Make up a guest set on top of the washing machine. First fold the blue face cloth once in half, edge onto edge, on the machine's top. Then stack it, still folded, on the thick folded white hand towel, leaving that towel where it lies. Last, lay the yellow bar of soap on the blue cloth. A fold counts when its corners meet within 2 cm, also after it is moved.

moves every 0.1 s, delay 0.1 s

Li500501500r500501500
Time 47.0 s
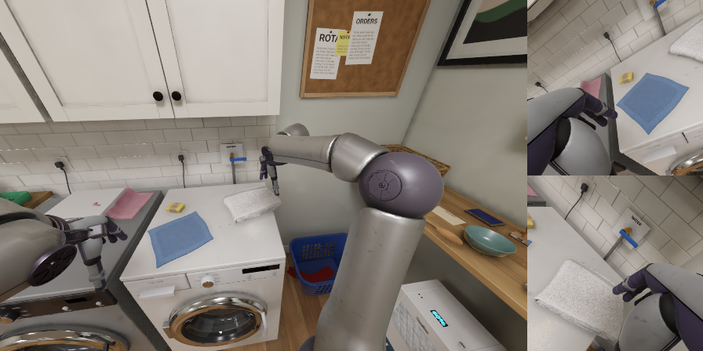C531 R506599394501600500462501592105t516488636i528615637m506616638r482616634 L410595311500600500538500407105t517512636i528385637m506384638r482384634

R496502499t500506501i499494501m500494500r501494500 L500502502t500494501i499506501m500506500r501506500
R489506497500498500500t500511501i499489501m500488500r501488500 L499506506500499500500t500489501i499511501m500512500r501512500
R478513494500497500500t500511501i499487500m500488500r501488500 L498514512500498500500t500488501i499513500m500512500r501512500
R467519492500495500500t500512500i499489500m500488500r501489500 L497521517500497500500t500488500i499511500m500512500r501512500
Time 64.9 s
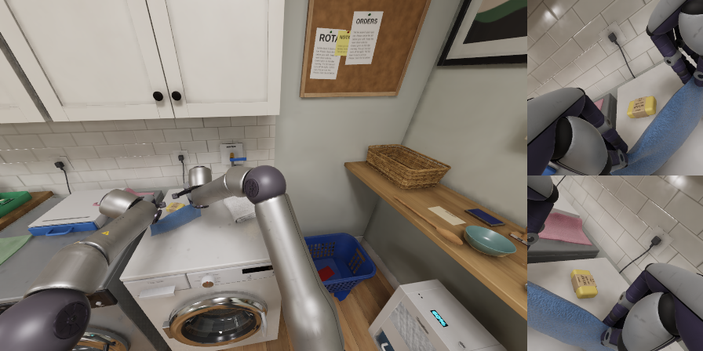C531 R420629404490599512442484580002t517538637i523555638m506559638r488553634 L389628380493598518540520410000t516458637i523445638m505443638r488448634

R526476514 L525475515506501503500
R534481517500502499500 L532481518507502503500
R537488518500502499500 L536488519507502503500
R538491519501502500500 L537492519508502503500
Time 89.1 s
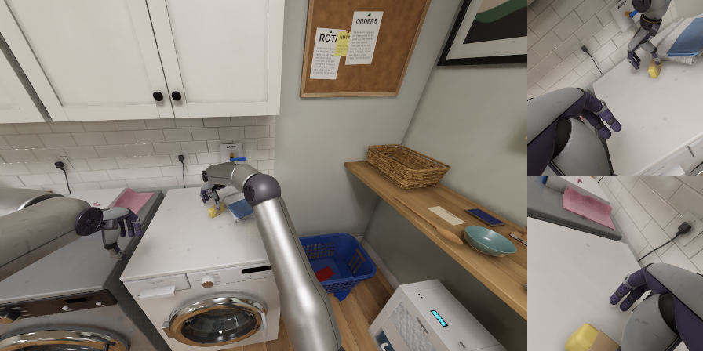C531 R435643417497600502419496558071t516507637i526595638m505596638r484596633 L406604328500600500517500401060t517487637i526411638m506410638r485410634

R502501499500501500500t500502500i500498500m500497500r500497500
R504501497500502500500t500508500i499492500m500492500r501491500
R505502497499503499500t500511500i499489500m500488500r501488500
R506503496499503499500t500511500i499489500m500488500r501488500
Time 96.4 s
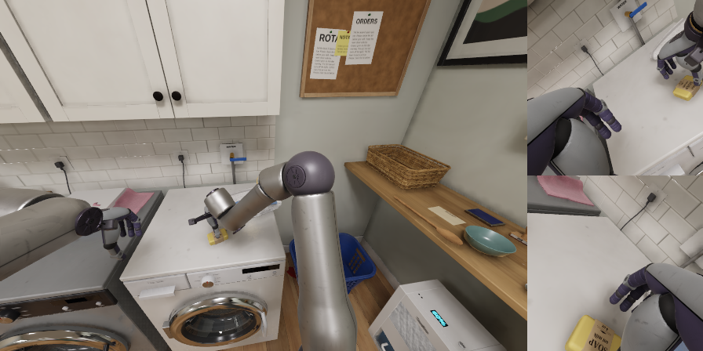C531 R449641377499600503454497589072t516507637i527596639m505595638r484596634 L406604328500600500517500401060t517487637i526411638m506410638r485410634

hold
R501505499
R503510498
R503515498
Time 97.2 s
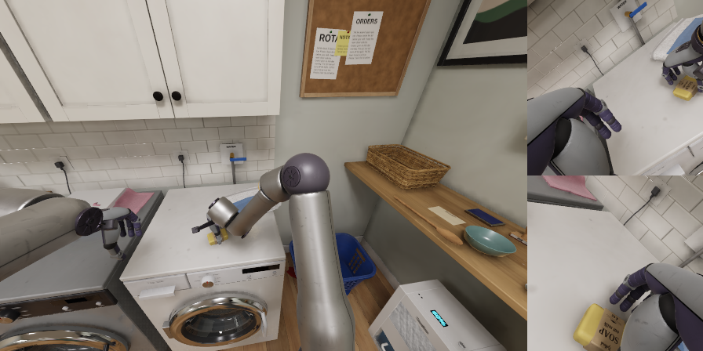C531 R450650376499600503454496588072t516507637i527596639m506595638r484596634 L406604328500600500517500401060t517487637i526411638m506410638r485410634

R500510500
R500506500
hold
hold
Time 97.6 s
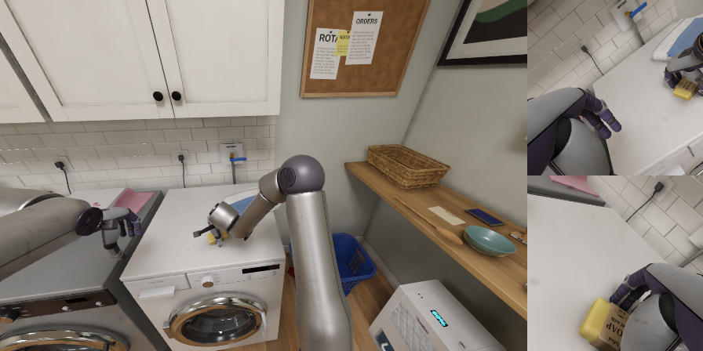C531 R450653376499600503454496588072t516507637i527596639m506595638r484596634 L406604328500600500517500401060t517487637i526411638m506410638r485410634

hold
Rt500507500i500497500m500494500r500495500
Rt500513500i499492499m500489500r501489500
Rt500513500i499491499m500488499r501489500
Rt500511500i499490500m500487500r501488500
Rt500509500i499488500m500495500r501494500
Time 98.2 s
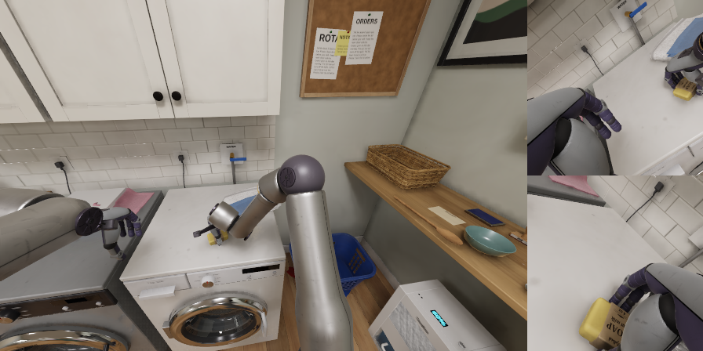C531 R450653376499600503454496588053t516518637i526589638m506586638r485587634 L406604328500600500517500401060t517487637i526411638m505410638r485410634

Rt500503500i500498500m500499500r500499499
Rt501516497i500495499m500497498r500497499
Rt502528493i499489497m500493497r500496499
Rt502530492i499485497m500491497
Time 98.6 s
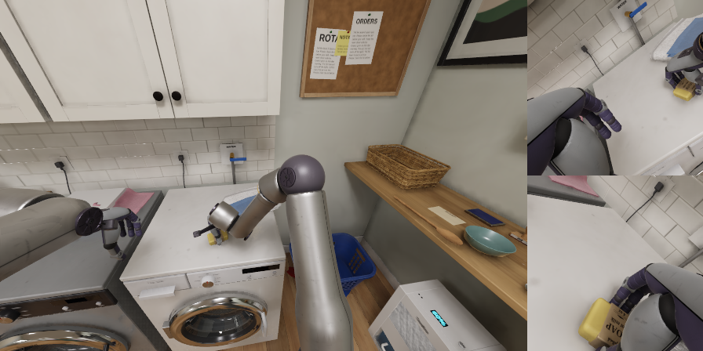C531 R450653376499600503454496588048t517519637i525584638m506584638r485583634 L406604328500600500517500401060t517487637i526411638m506410638r485410634

Rt501532491i499481496m500487497
Rt501531491
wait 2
R501493501
R502484502
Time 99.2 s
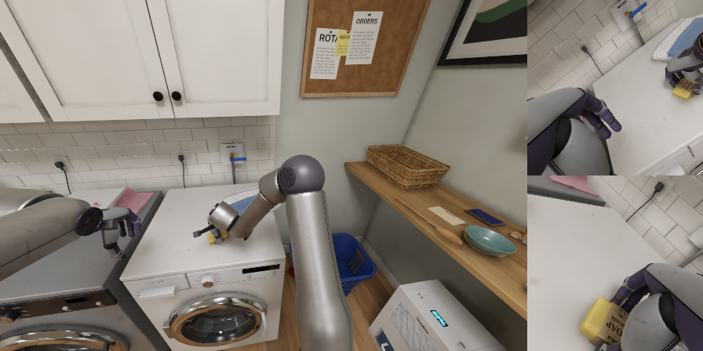C531 R450653376499600503454497588046t518521637i525584638m506583638r485583634 L406604328500600500517500401060t517487637i526411638m505410638r485410634

R502474503
R503467505
R505465506
R508467510
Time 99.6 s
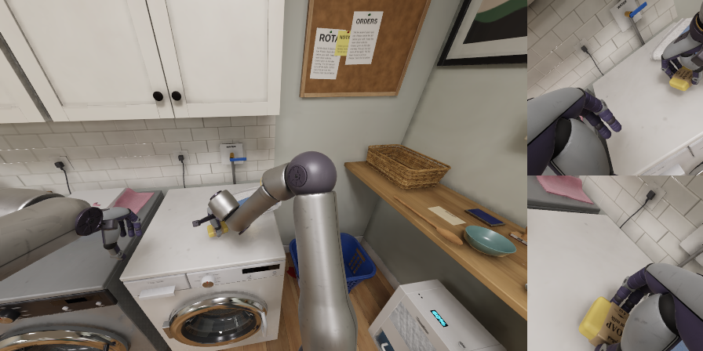C531 R451641377499600503454496588046t518521637i525584638m506583638r485583634 L406604328500600500517500401060t517487637i526411638m506410638r485410634

R515476520499499499500t500531491r500495499
R523484530
R527491534499499499500
R528495535499499499500
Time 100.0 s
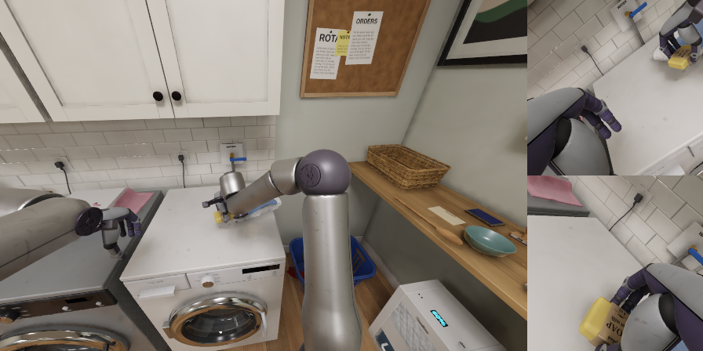C531 R459632387499600502453498588046t517521637i525584638m506583638r485583634 L406604328500600500517500401060t517487637i526411638m505410638r485410634

R527497535
R527498534500499499500
R526500533501499500500
R526501533501499500500
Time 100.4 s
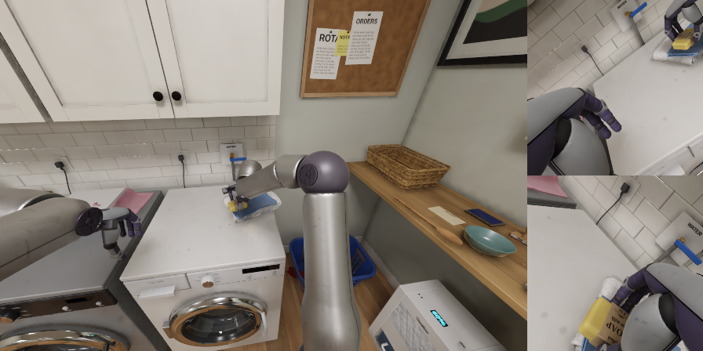C531 R471631403499600500451499587046t517521637i525583638m505583638r485583634 L406604328500600500517500401060t517487637i526411638m506410638r485410634

R526501533502499500500
R524503531502499500500
R521506526
R515510518501499500500
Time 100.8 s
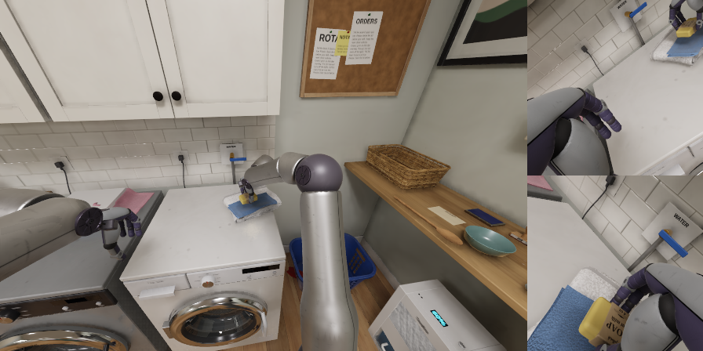C531 R482632416498600502450497587046t517521637i525583638m505583638r485583634 L406604328500600500517500401060t517487637i526411638m506410638r485410634

R508513509
R502514503
R500512501t499531491m500487496
R500509500
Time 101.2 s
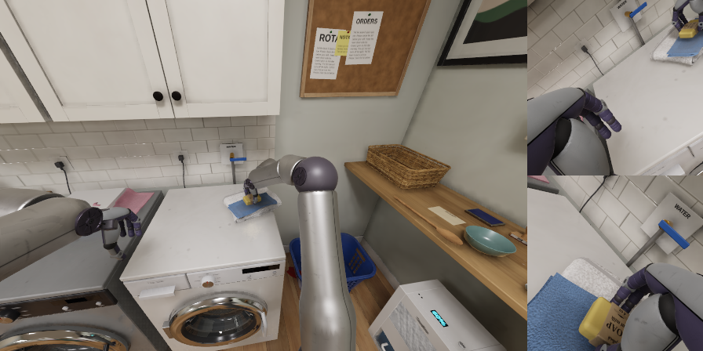C531 R485638420498600503450496586046t517521637i525583638m505583638r485583634 L406604328500600500517500401060t517487637i526411638m505410638r485410634

R500505500
hold
R500500500t503533491i498481496m500487497
hold
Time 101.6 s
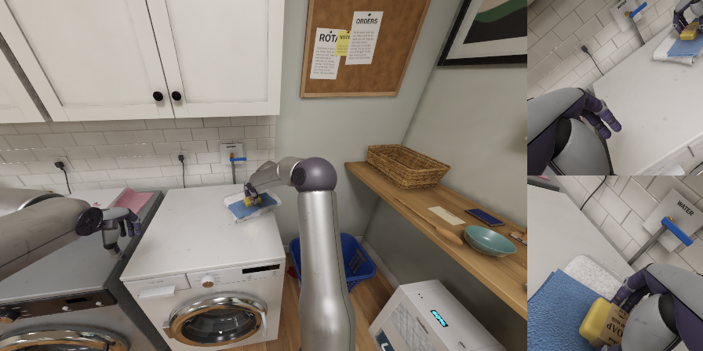C531 R485640420498600503449496586046t516520637i525583638m505583638r485583634 L406604328500600500517500401060t517487637i526411638m506410638r485410634

hold
R500500500t502523495i499488498m500493498r500499500
R500501500t500504499i500501500m500503499r499506500
Rt500491500i501509500m500510499r499508500
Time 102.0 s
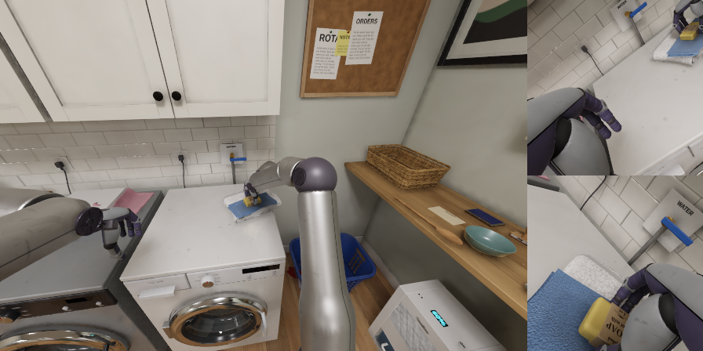C531 R485640420498600503450496586046t517520637i525583638m506583638r485583634 L406604328500600500517500401060t517487637i526411638m506410638r485410634

Rt499488500i501510500m500511500r499508500
Rt500487500i501510500m500509500r499507500
R500499500t500494500i500504500m500503500
R500492500t500499500
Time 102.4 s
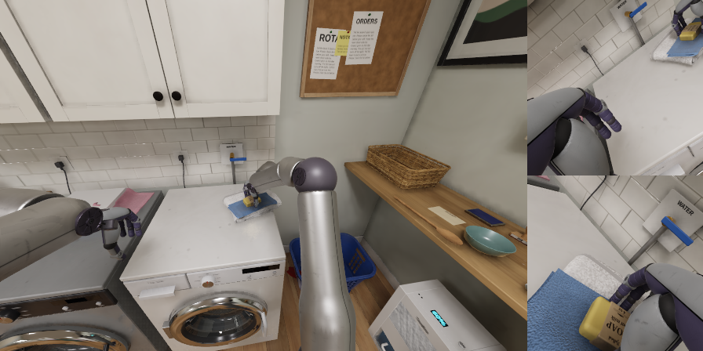C531 R485640420498600503450496586069t516509637i526594638m506595638r484593634 L406604328500600500517500401060t517487637i526411638m505410638r485410634

R500483500i500499500
R503473501i500499500
R509469503
R525476508
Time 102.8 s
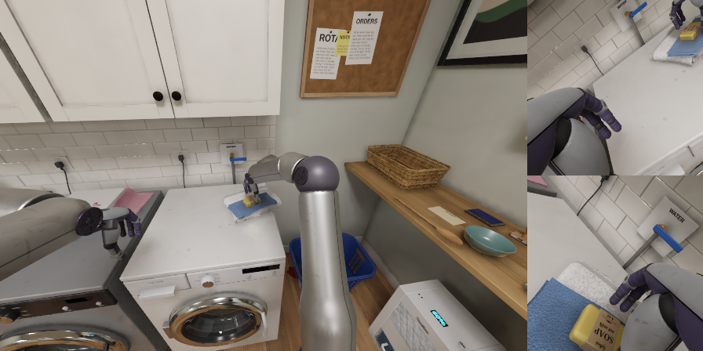C531 R486631421498600503450496586068t516509637i526594638m505594638r484594634 L406604328500600500517500401060t517487637i526411638m506410638r485410634

R540486514499501499500
R548493516
R551496517499501499500
R551497517
